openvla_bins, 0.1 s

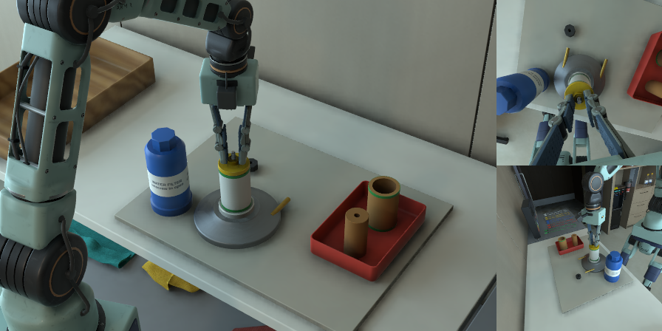R -27 -26 1515, 3 78 63, 99 4 -9, 21. Base. Camera 1116, -4 -77 -63

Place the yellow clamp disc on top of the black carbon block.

128 128 128 128 128 128 92 128 128 128
